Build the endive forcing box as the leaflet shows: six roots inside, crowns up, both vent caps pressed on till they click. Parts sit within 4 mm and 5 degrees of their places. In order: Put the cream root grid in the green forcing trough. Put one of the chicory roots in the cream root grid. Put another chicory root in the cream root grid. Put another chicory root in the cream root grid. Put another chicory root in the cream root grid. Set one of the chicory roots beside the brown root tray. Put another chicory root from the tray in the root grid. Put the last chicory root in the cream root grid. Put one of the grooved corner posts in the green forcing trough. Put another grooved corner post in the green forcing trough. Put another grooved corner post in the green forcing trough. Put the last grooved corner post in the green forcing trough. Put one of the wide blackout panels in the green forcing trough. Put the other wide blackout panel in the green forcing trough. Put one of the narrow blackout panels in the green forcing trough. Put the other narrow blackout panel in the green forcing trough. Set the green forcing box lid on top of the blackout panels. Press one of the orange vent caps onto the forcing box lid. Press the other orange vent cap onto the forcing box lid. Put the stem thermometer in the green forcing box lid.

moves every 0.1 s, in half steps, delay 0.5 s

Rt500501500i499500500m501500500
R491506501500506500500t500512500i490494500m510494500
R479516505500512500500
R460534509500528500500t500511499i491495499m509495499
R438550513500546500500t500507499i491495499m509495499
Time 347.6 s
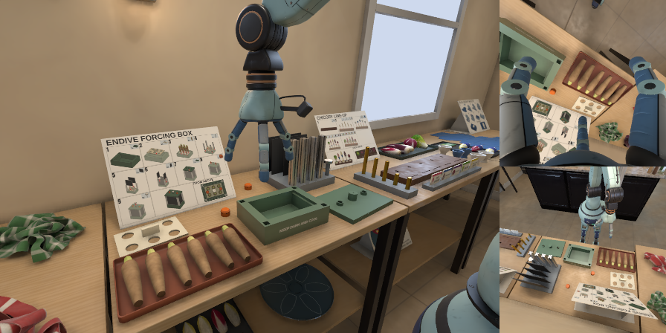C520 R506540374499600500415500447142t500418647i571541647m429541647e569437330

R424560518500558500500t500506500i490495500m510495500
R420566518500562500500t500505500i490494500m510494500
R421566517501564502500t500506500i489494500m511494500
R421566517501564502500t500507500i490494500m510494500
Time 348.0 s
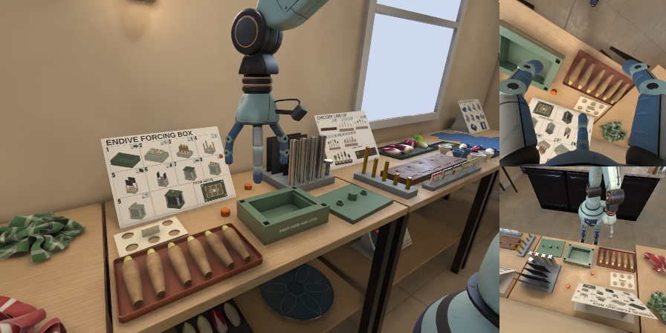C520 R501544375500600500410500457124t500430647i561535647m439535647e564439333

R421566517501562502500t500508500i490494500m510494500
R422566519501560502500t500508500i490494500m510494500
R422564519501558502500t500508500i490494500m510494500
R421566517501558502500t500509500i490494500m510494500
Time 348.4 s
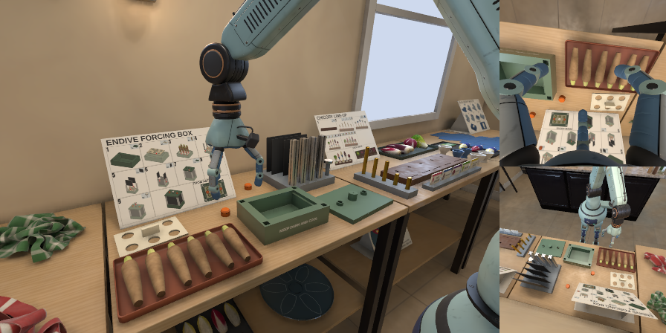C520 R484557379500600500400500501102t500437647i549529647m451529647e548449342

R421566517501554502500t500509500i490494500m510494500
R422566519501552502500t500512500i490494500m510494500
R431558517501544502500t500512500i490494500m510494500
R445548512501532502500t500512500i496497500m504497500
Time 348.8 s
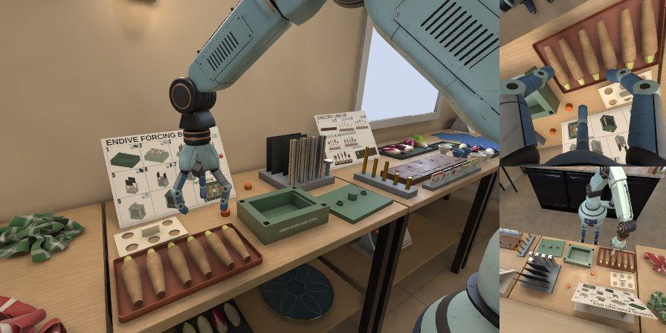C520 R467572383501600500411501546078t500447646i538522647m462522647e532464348

R463532510501520502500t500512500i496498500m504498500
R477518506501510502500t500503500
R490508503501504502500t500508497i485492494m515492494
Rt500505500i499499500m501499500
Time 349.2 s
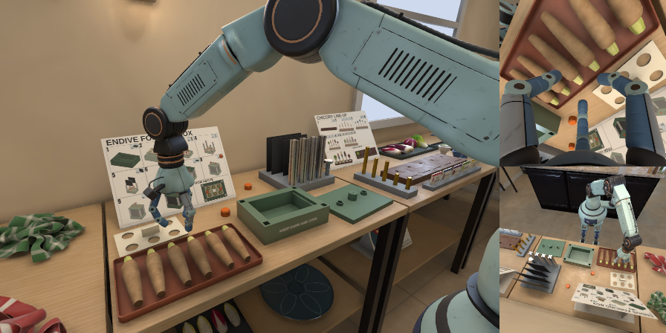C520 R450586386501600499435501576051t500460647i526515647m474515647e519484352

Rt500511497i488493495m512493495
Rt500520492i480489488m520489488
Rt500499501i505503502m495503502
B505501500
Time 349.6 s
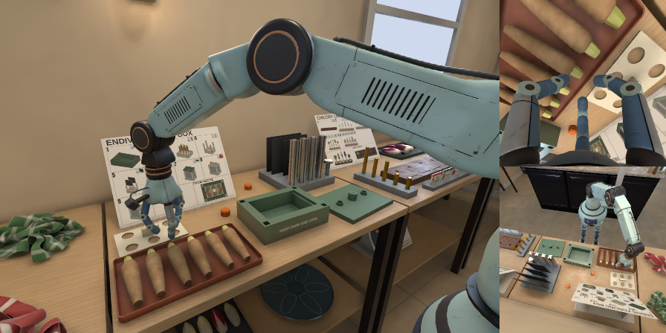C520 R445591388500600500443500582037t500469646i521512646m479512646e515492353

B517504500
B532508500
B544512500
R496506505 B549513500
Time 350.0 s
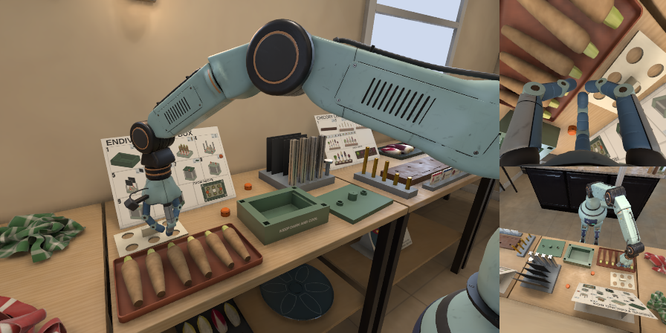C520 R444591388500600500443500582004t500486641i507504639m493504639e515492353

B546512500
B536509500
B521505500
hold
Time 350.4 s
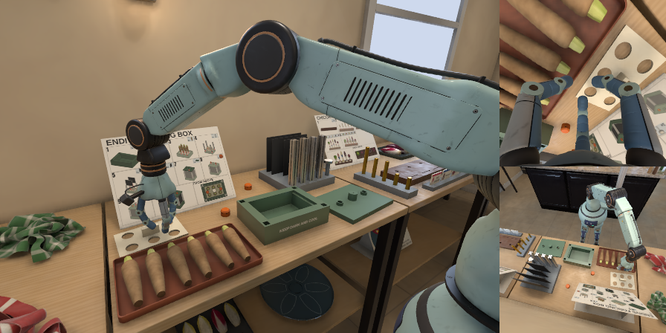C520 R436590396500600500443500582035t500474646i522512647m478512647e506492361

hold
hold
hold
hold
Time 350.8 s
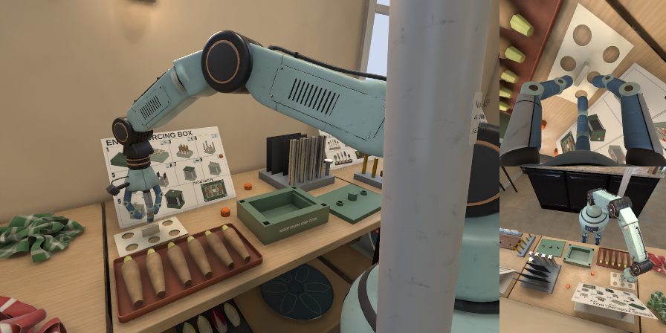C520 R423591408500600500443500582035t500474646i522513647m478513647e494492373

hold
hold
R502508499
R500518500
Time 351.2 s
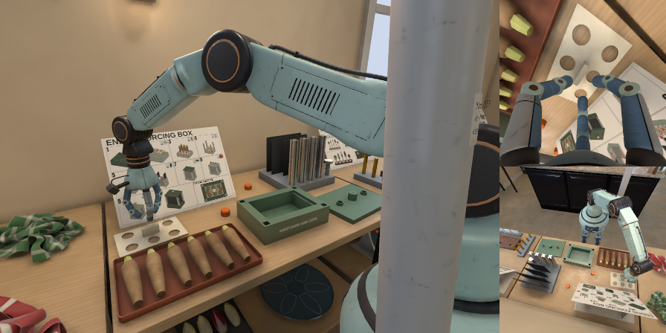C520 R424590407500600500443500582035t500474646i522513647m478513647e494492372

R500520500
R500514500
hold
hold
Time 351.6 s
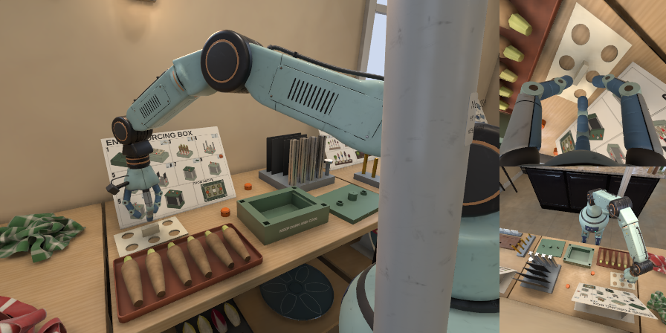C520 R424591407500600500443500582035t500474646i522513647m478513647e494492372

hold
R500514500
R500528500
R503538500
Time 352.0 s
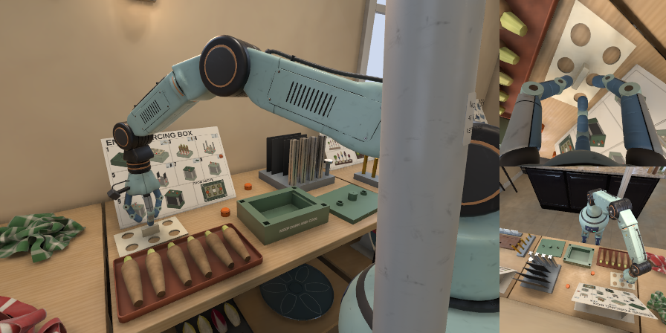C520 R424594407500600500443500582035t500474646i522513647m478513647e494494373

R503540500
R500532500
R499518498
hold
R500500500
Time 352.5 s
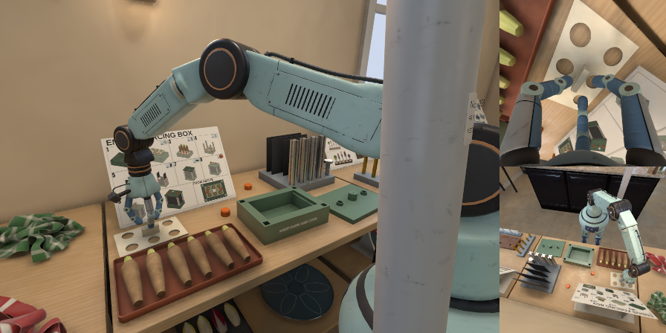C520 R424598408500600500443500582035t500474646i522513647m478513647e493497373

Rt500505500i496497500m504497500
hold
Rt500505500i495497500m505497500
Rt500505500i495498500m505498500
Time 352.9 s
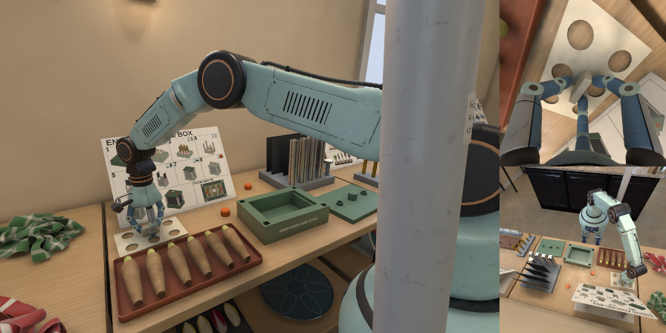C520 R424604407500600500443500582035t500474646i522513647m478513647e492500374

Rt500505500i495498500m505498500
Rt500505500i495497500m505497500
Rt500505500i495497500m505497500
Rt500499500i495497500m505497500
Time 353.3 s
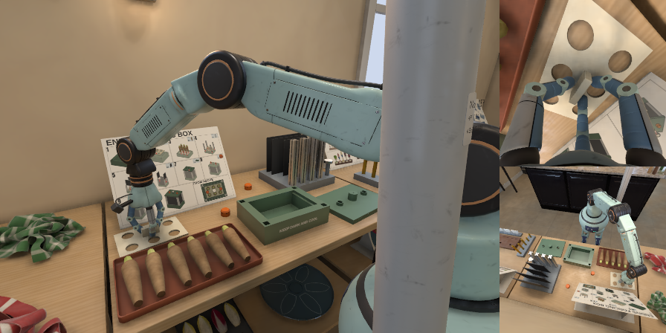C520 R424604407500600500443500582027t500479646i519510647m482510647e492500374

Rt500499499i494496499m500500499
R500502500i494496499
Ri494496499
Rt500505499i495496497m506496498
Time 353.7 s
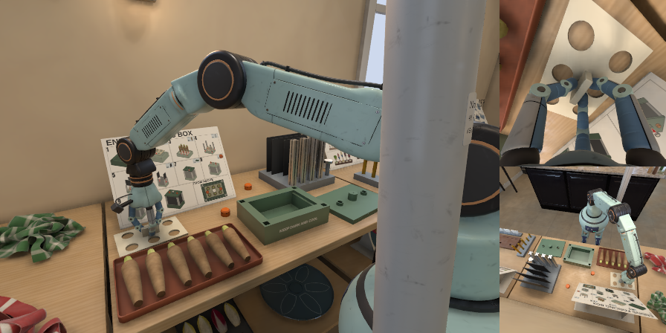C520 R424604407500600500443500582017t500483647i514508647m486508647e492500374

Rt500512495i487491491m515491492
Rt500519491i480487484m523487486
Rt500520489i480486483m520487486
Ri481486485m516488488
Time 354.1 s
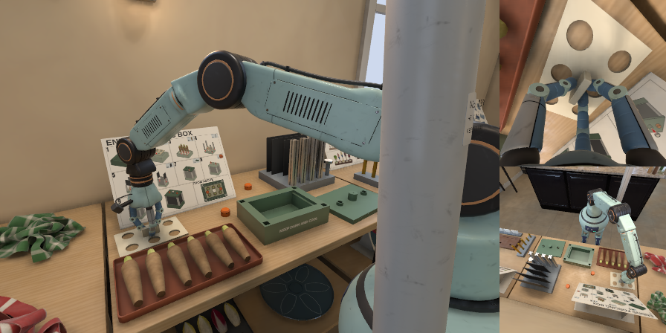C520 R424604407500600500443500582015t500481647i509506648m487508646e492500374

Rt500520489i482486485
Ri482485485m515487488
Rt500519490
R500496500
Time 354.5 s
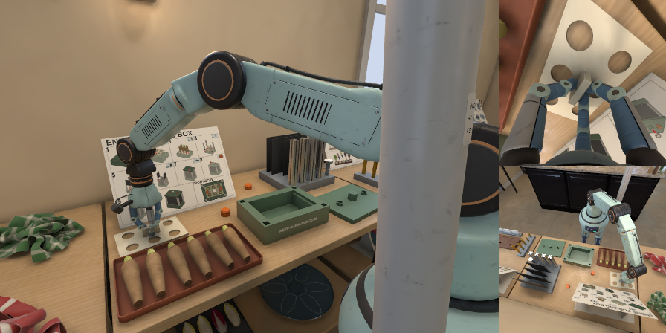C520 R424604407500600500443500582006t500483646i506505645m494505644e492500374

R500482500i480487484m518488486
R504464502500502500500
R525446504
R551436510500502500500
R575440515500502500500
R592452518499504498500
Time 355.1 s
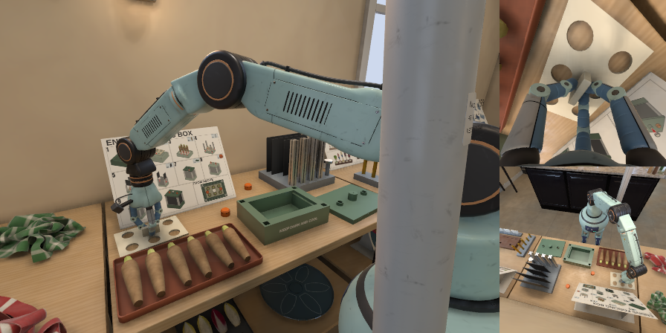C520 R424603408500600500443500582006t500483646i505505645m494505644e492499374

R598464521
R601472521500502500500
R604478522500502500500
R603480520499504498500
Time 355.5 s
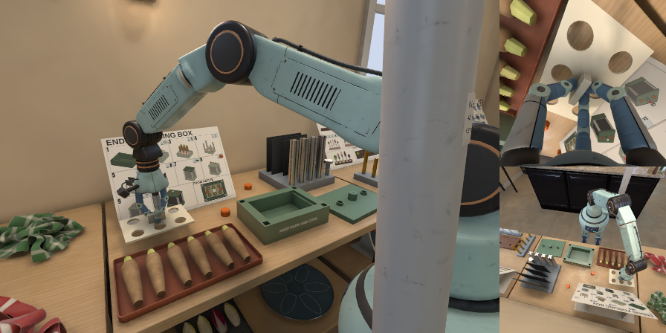C520 R434590410499600500444499583006t500483646i505505645m494506644e500483374

R604480522
R603480520499502498500
R603480520
R604480522500502497500
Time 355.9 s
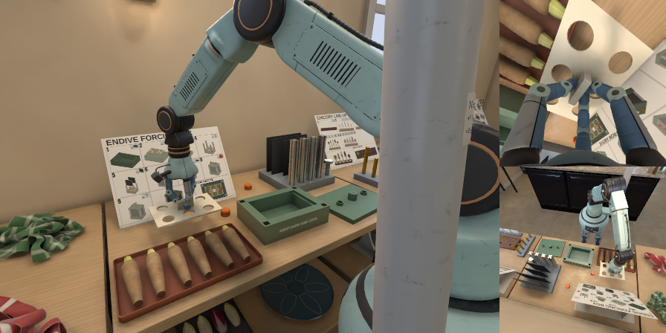C520 R456584414499600500446499584006t500483646i505505645m494506644e513468375

R604482522500504497500
R604484522
R604488522500502500500
R604494522500504500500
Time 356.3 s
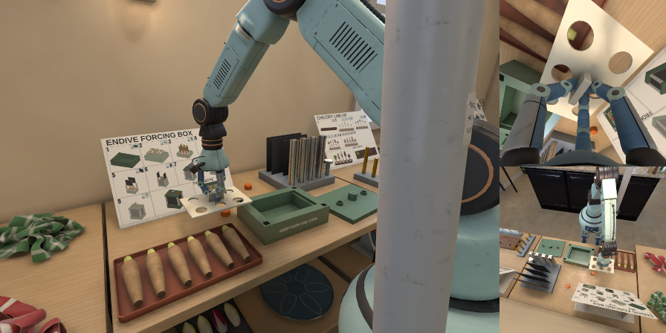C520 R479580419499600500448500585006t500483646i505505645m494506644e526458376

R603506520
R597516519499502498500
R575530515499502498500
R551536510
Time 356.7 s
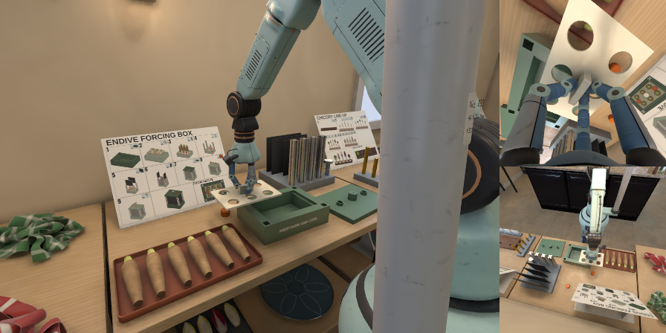C520 R499577423500600500449500586006t500483646i505505645m494506644e535453376

R526530506
R511520502
hold
hold
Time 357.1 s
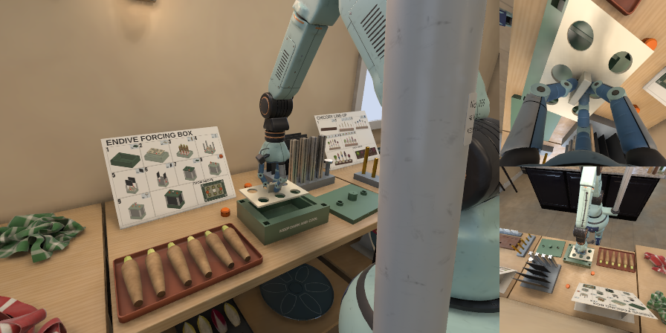C520 R522580428499600500451500587006t500483646i505505645m494506644e545450379

hold
R499500498502502499500i481486484m517487486
R500502500
R498504501
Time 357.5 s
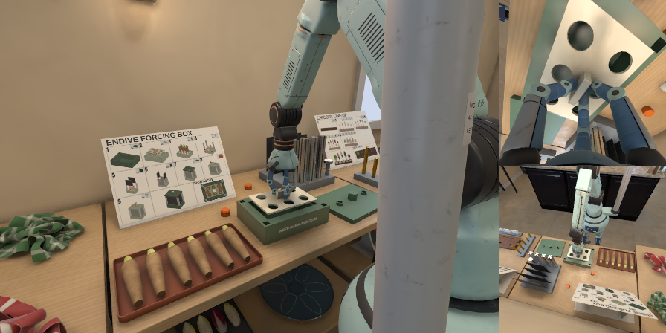C520 R526585429500600500451500587006t500483646i505505645m494506644e545452382

R500504503
R500504503
hold
hold
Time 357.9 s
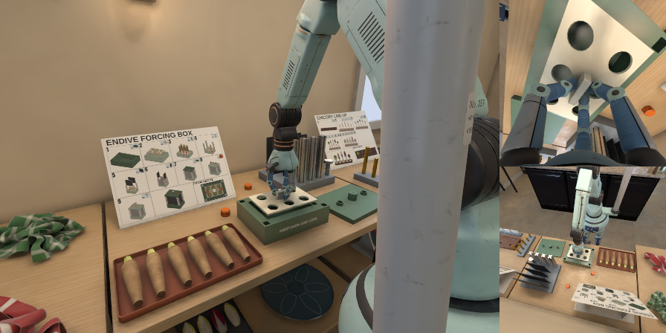C520 R526585429500600500452500588006t500483646i505505645m494505644e545452382

hold
R502502499
R502506499500498500500
R502508499
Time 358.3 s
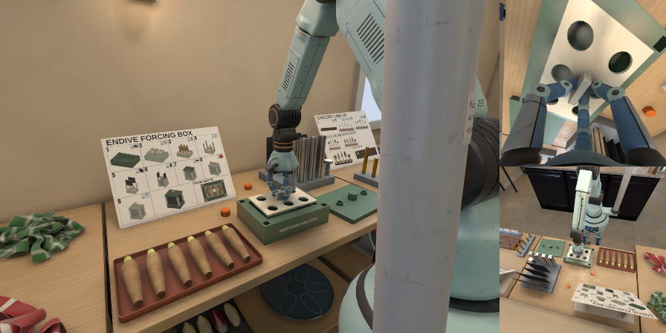C520 R526586429500600500452500588006t500483646i505505645m494505644e545453382

R502508499
R500508500
R500510500
R500510500
R500508500
R498508501
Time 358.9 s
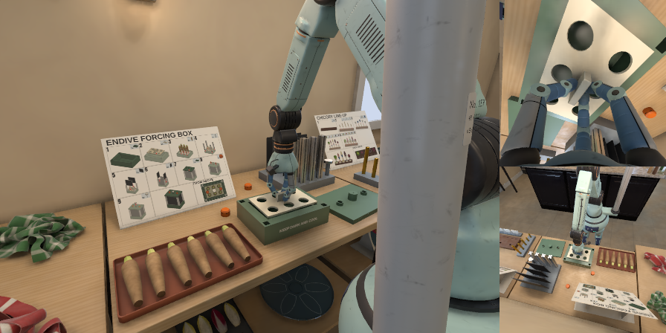C520 R526588429500600500451500587006t500483646i505505645m494505644e545454383

R498510501
R500508500
R500500500
hold
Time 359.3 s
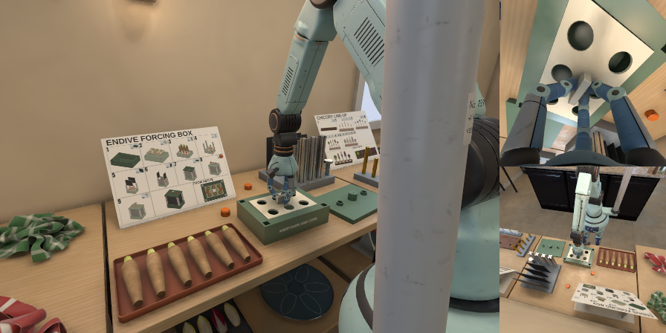C520 R526590429500600500451500587006t500483646i505505645m494505644e544455385

R500500500
hold
hold
hold
R502500499t500517491i483487486m516488488
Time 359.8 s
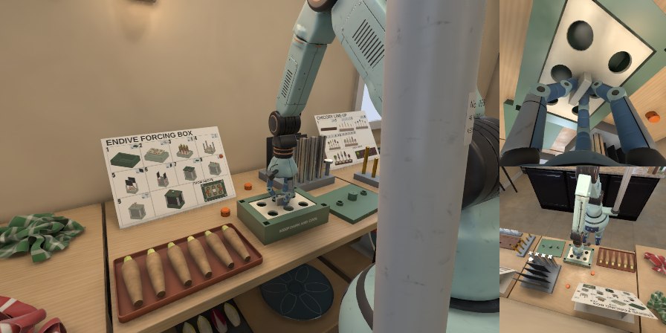C520 R526591429500600500451500587006t500483646i505505645m494505644e544456385

Rt500508497i492494495m507495496
Rt500499500i501500500m499500500
Rt500497500i502501500m498501500
Rt500496500i504502500m496502500
hold
Rt500498500
Rt500502500
Rt500502500i505502500m496502500
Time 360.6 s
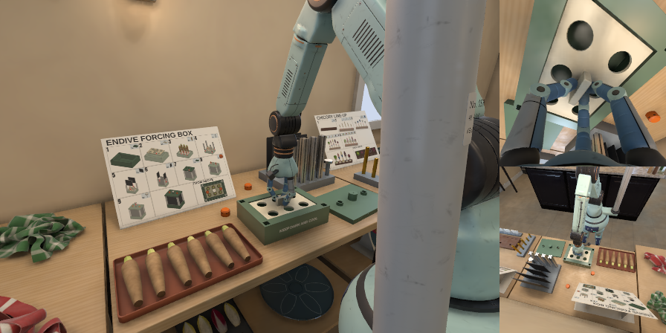C520 R526591429500600500451500587008t500482646i506506646m494506644e544456385

R500488500t500501500i507503500m494502501
R500472500i507502501m494502502
R495456493499500498500t500488500i515507501m485507502
R488444484496498498500
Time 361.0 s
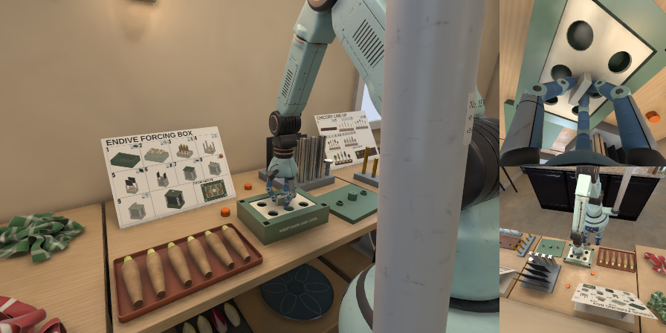C520 R526591429500600500451500587015t500479646i510508646m490508644e544456385

R475448461493498497500
R459460436492498496500
R449476421491498494500
R445492416491498494500
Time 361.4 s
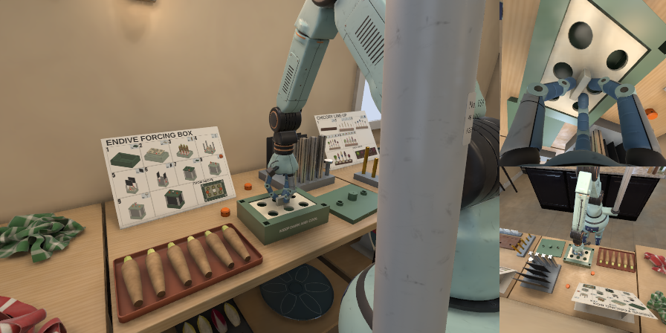C520 R526587429500600500451500587023t500480646i516510646m485510645e545454384

R444504415489498495500
R445510414489498495500
R447512415489498495500
R447514415490498497500
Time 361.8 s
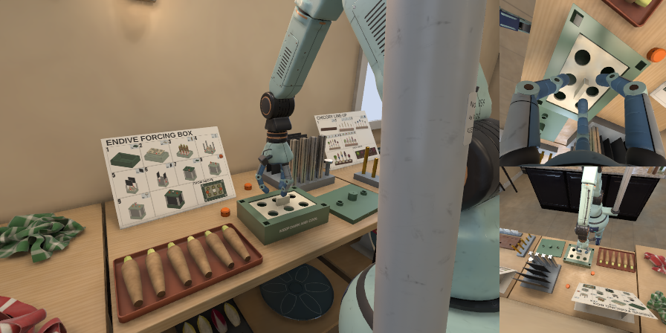C520 R519577418503600496450505587047t500468646i527516646m473516646e545448374

R445518416490498497500
R445522416490498497500
R447532422490498497500
R448542427489498495500
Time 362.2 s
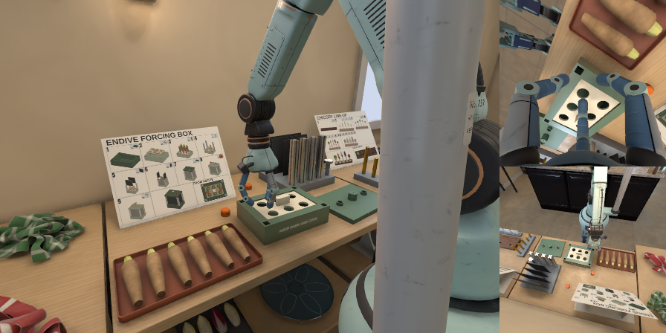C520 R506578397508599488449514585048t500468646i528516646m473516646e537446367

R456546445492498496500
R470546468493500497500
R483538483494500499500
R492524496
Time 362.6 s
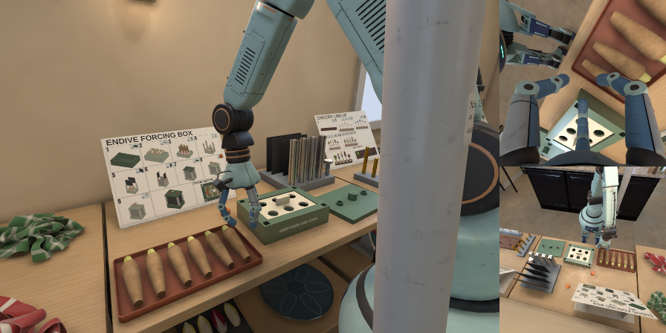C520 R495583378512598482448521583048t500468646i528516646m473516646e528450364

R497510500
hold
R500500500
hold
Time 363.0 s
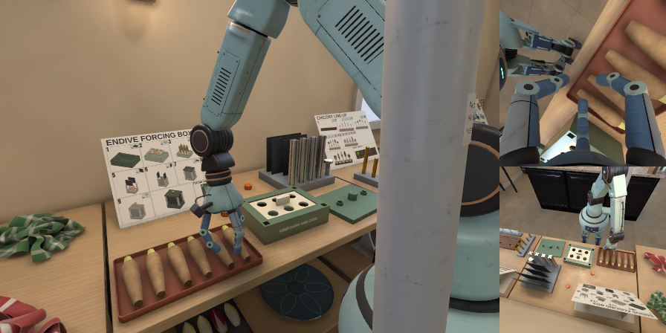C520 R488592370515596478449527582048t500468646i528516646m473516646e519455365

hold
R498512504
R496530508
R492540516497500500500
R486542525496500498500
R479530540491500494500
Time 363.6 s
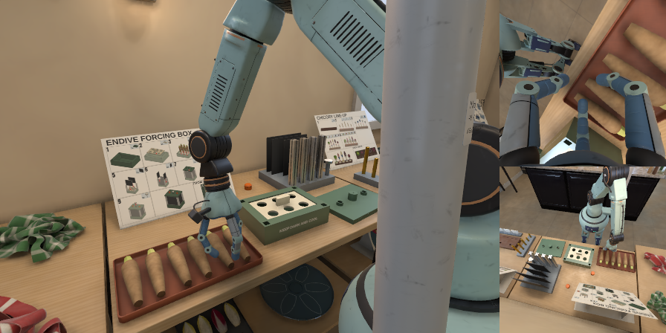C520 R487594369515596477448527581048t500468646i528516646m473516646e517458366

R471512553486500490500
R467504560482500488500
R467502560478500486500
R472502550478500486500m499501500
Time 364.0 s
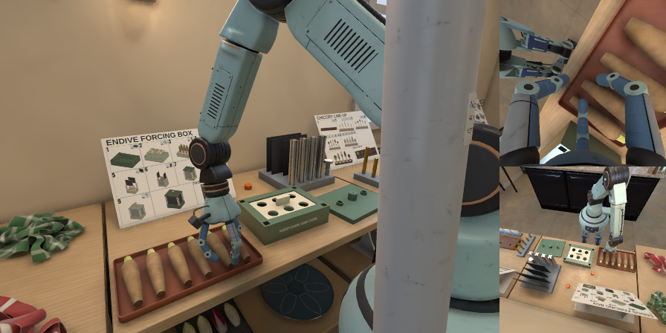C520 R486599371515596477448528581048t500468646i528516646m473516646e514462369

R476502539482500488500m499500500
R483502527487500492500
R492502516491500494500
R497500507
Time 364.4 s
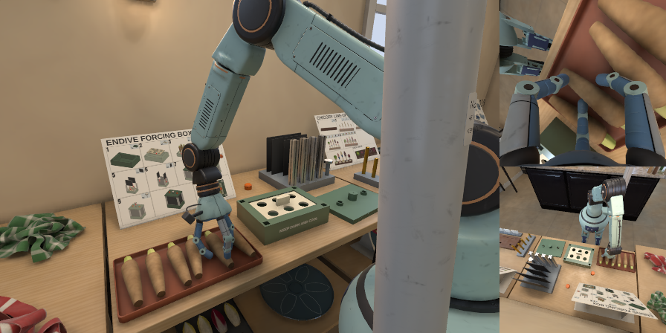C520 R480603383522591465451541577047t500468646i527516646m473516646e508477379

hold
R500500500
Rt500504500i496498500m503498500
hold
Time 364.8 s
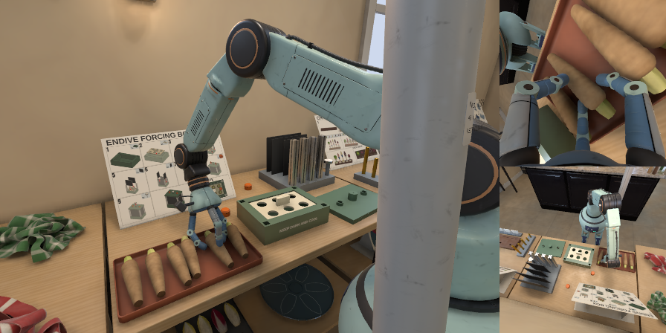C520 R475603390529584454455555570048t500468646i527516646m473516646e505488384

Rt500505500m504498500
Rt500499500i496498500m504498500
Ri501500500
Rt500504499i497498499m503498499
Rt500509497i493496497m506497497
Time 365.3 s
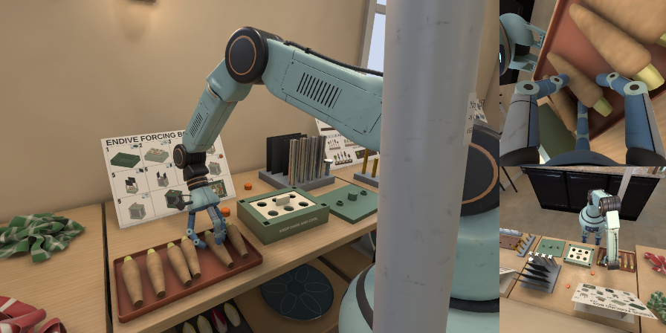C520 R475603391530583453455556570045t500469646i526515646m474515646e505488384

Rt500511497i488494496m510495496
Ri489494496
hold
Rm509494496
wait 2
R500490497508500504500
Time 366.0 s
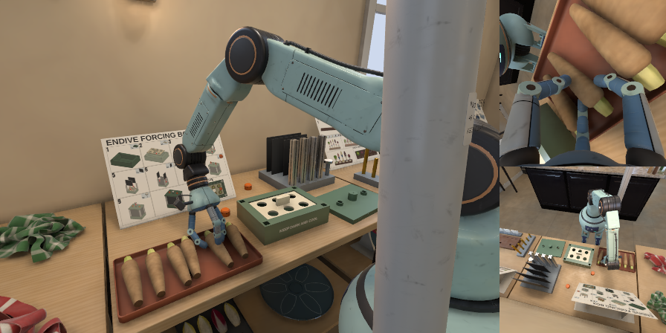C520 R475603391530583453455556570038t500472646i523514646m477513646e505488384

R503478493514500510500
R508460487523500515500
R513448481532500521500
R517444473536500523500t500505498i490495496m510496497
R521448468536500523500
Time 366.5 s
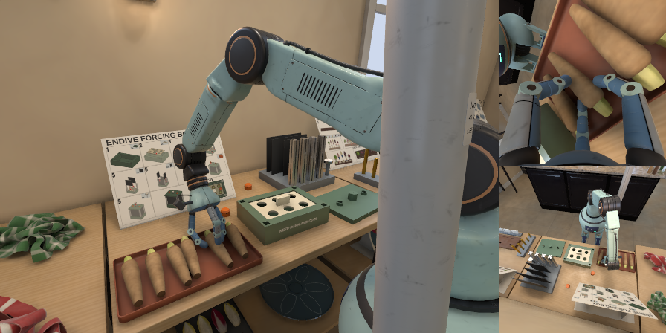C520 R475602391530583454455555570038t500472646i523513646m477513646e505488384

R522454462535500522500i489496496m511498497
R524456461533500518500t500502500
R524444461524500513500i489497496m511498496
R524430465513500508500m511498496
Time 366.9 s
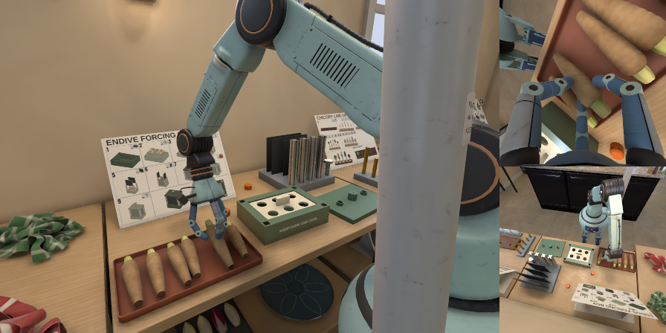C520 R477592387516595475449530580034t500477645i523512646m477511645e514466374

R527426476506496505500i488498496
R530430491505492504500m511499496
R544438520509488506500t500501499
R559446549510486507500m512499496
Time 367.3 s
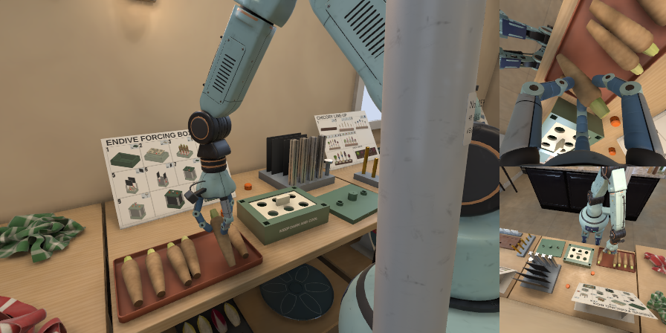C520 R482582379502600498446503584033t500477645i523512646m478511646e526449360

R568458567511484509500
R568470577513484508500
R565480581513482508500
R565484584513482511500i488498495
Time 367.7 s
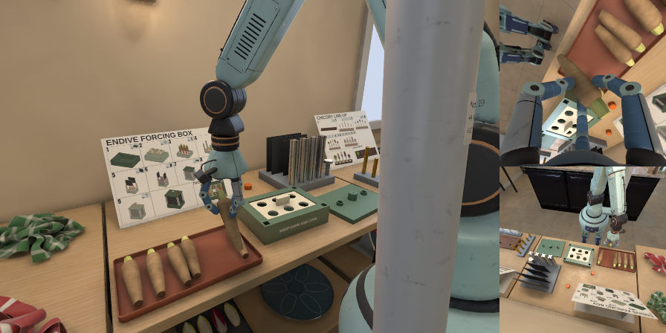C520 R489566378497600504442495581033t500477645i522512646m478512646e543439351

R563488581513484511500t500500501
R556492575513484511500
R551494567510486510500i488499496
R547494562510486510500
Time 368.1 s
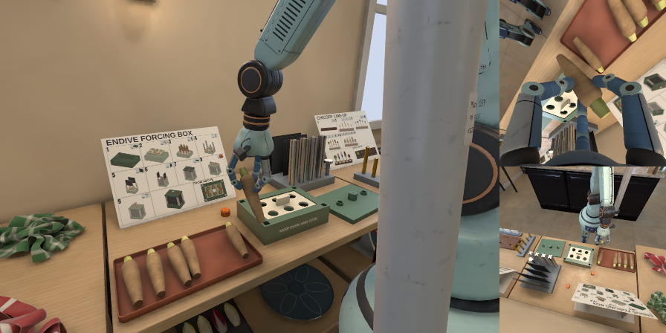C520 R504559394488599512433483572033t500477645i522512646m478512646e555435347

R546496561510486510500
R545496559510486510500
R546500561510484510500m512499496
R550504563509482513500t500499500
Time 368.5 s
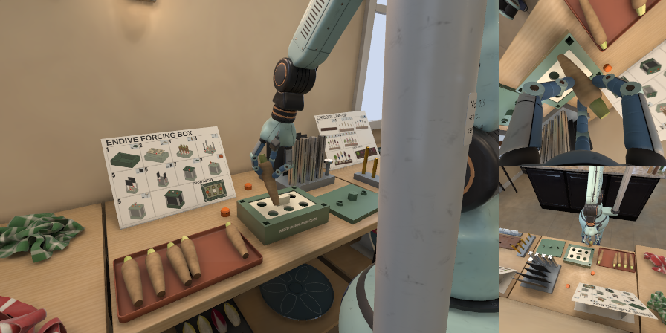C520 R514557409479596518427472563033t500477645i522512645m478512646e559434347

R554512569512478516500i487499496
R557524572513476518500
R546536558510480517500
R532542541509484516500
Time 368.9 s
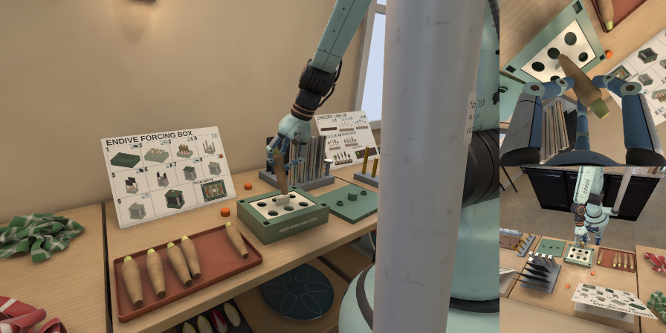C520 R526556424467592521423461551033t500477646i522512645m478512646e560435353

R517532520507488510500t500504498i491495496m509496496
R507520507503494505500
R500508500501498502500
R499502498
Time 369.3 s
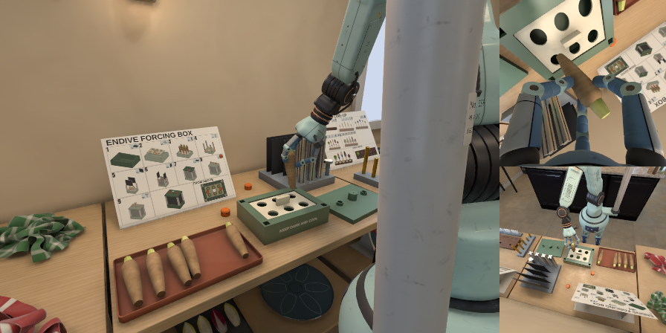C520 R535560437454586521422449537034t500476646i522513646m478512646e562439365

Ri490497497m509498497
hold
R500500500i490498497
R497502500503500505500
